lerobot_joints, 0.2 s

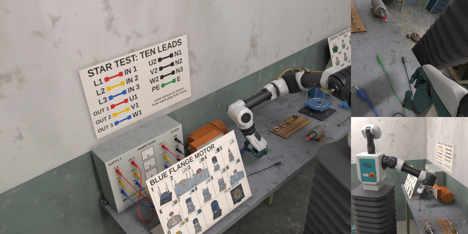R joints -18 69 99 -101 93 45, 234 -411 79, 19 -21 -96, -78 56 -28, 11, tips 17 29 106, 18 65 108, 6 44 74, -10 40 66, -21 39 60. Torso joints 448. Base. Camera 763 639 1004, -15 -84 -52, -97 24 -9
{"j1.pos": -17.5, "j2.pos": 68.9, "j3.pos": 99.3, "j4.pos": -101.2, "j5.pos": 93.2, "j6.pos": 45.2, "grip.pos": 11, "thumb_x.pos": 17.2, "thumb_y.pos": 28.5, "thumb_z.pos": 105.8, "index_x.pos": 17.6, "index_y.pos": 65.0, "index_z.pos": 108.0, "middle_x.pos": 6.5, "middle_y.pos": 43.9, "middle_z.pos": 73.9, "ring_x.pos": -9.5, "ring_y.pos": 39.6, "ring_z.pos": 65.9, "little_x.pos": -21.3, "little_y.pos": 39.0, "little_z.pos": 59.5, "t1.pos": 448.2, "forward.pos": 0.0, "left.pos": 0.0, "turn_left.pos": 0.0}

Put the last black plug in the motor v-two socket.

{"j1.pos": -18.9, "j2.pos": 67.8, "j3.pos": 97.0, "j4.pos": -97.6, "j5.pos": 94.2, "j6.pos": 51.1, "grip.pos": 12, "thumb_x.pos": 17.1, "thumb_y.pos": 28.3, "thumb_z.pos": 105.8, "index_x.pos": 17.8, "index_y.pos": 65.6, "index_z.pos": 108.2, "middle_x.pos": 6.5, "middle_y.pos": 44.0, "middle_z.pos": 74.1, "ring_x.pos": -9.6, "ring_y.pos": 39.7, "ring_z.pos": 66.0, "little_x.pos": -21.2, "little_y.pos": 38.9, "little_z.pos": 59.6, "t1.pos": 448.2, "forward.pos": 0.0, "left.pos": -0.1, "turn_left.pos": 0.0}
